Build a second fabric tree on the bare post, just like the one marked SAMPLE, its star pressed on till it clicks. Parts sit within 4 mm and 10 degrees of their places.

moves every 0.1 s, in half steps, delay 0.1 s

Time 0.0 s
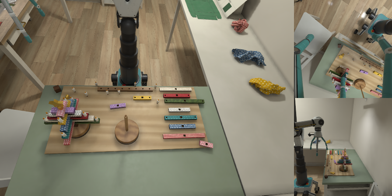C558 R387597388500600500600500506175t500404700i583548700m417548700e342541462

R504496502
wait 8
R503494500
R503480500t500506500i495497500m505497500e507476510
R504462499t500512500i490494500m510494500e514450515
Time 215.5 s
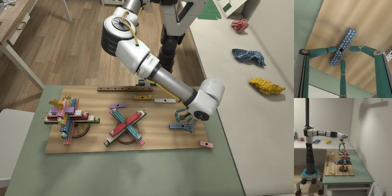C558 R565670319500600500495500600042t500472699i524514699m476514699e486575355

R500538503
R501534501
hold
hold
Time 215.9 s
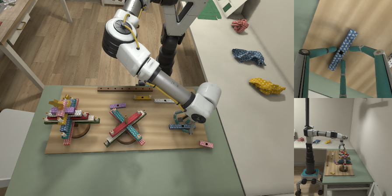C558 R564676319500600501495499600042t500472699i524514699m476514699e487577355

hold
R503500503
hold
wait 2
Rt500502500i498499500m502499500
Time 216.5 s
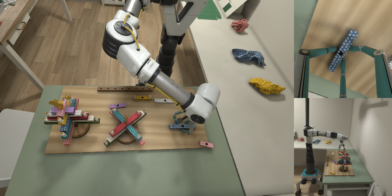C558 R564677319500600500495500600042t500472699i524514699m476514699e487578355

Rt500504500i496498500m504498500
Rt500504500
Rt500504500i496498500m504498500
Rt500504500i496498500m504498500
Rt500504500i496498500m504498500
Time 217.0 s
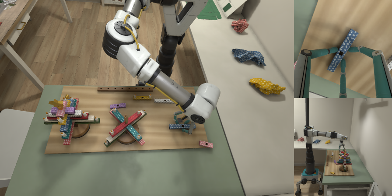C558 R564677320500600500495500600032t500477699i519511699m481511699e487578355

Rt500499500i496497500m504497500
Ri501500500m504497500
Rm504497500
Rt500501500i499499500m500499500
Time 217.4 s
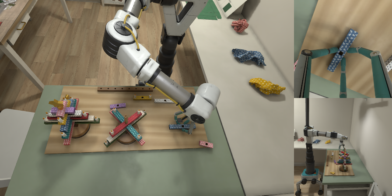C558 R564677320500600501495500600028t500476700i517510699m485509700e487578355

Rt500514496i483490494m514491494
Rt500527490i468481485m529482485
R501494501t500535485i463477479m537476478
R501478501t500533486i471478482m530478481
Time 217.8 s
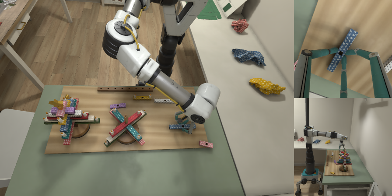C558 R564677320500600501495500600012t500480698i504508695m496508696e487578355

R496454501499502501500t500531488i472478483m529478482
R484424501499506501500
R468398497499512501500t500531488
R444380495500520500500
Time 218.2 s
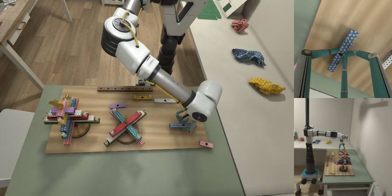C558 R563669319500600500497500600012t500481698i504508695m496508696e484572356

R421372491500528500500
R401374490500536500500
R389382488500540503500
R380390488500542503500
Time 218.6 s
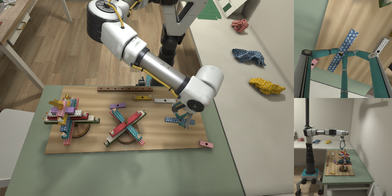C558 R550649317500600499513501599012t500481697i504508695m496508696e471562361

R373398486500544503500e416450553
R368406486499548501500
R362412485499550501500
R359418485499550501500
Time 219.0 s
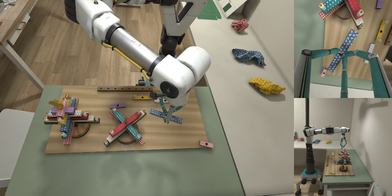C558 R529633315499600499537502593012t500481697i504508695m496508696e456555370

R356426485500550503500
R363442487500548503500
R376458486499544501500
R403480489499536501500
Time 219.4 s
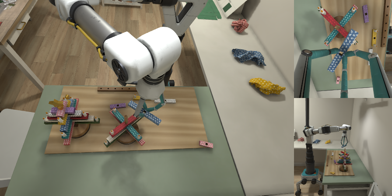C558 R506622312499600498561502579012t500481697i504508695m496508696e445553379

R431498493499526501500
R462506497
hold
R497500503
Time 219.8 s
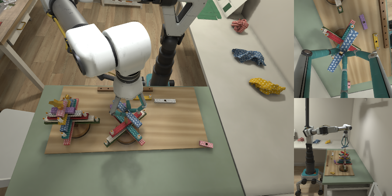C558 R494621310498600498572502569012t500481697i504508695m496508696e441554382

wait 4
R504496502
hold
hold
hold
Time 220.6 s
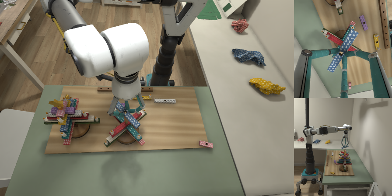C558 R494622310498600498572503569012t500481697i504508695m496508696e441554382

R503506503
R503516503499500499500
R503524503e493508504
R501526501
hold
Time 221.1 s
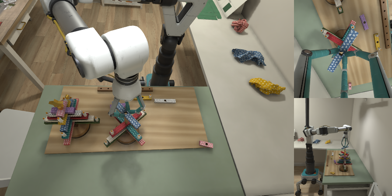C558 R494624310499600498572503569012t500481697i504508695m496508696e441555382

R503508503
hold
hold
hold
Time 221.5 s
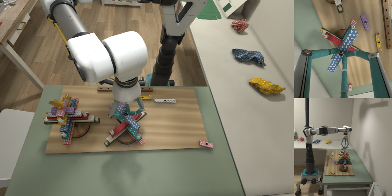C558 R494626310499600497572503569012t500481697i504508695m496508696e441555382

hold
R501498501
R501500501
R501504501
R501506501
R501506501
hold
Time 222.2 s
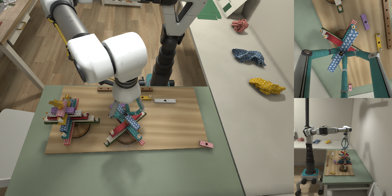C558 R494627310499600497572503569012t500481697i503508695m496508696e441556382

hold
R501498501
hold
hold
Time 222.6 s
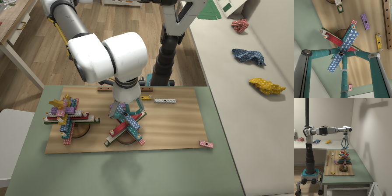C558 R494627310499600497572503569012t500481697i503508695m496508696e441556382

hold
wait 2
R503498503
R503500503
R503502503
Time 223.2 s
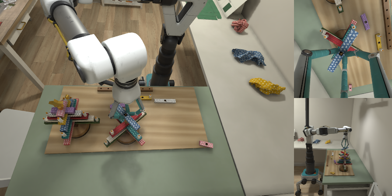C558 R494627310499600497572503569012t500481697i503508695m496508696e441556382

hold
hold
hold
hold
R503520503
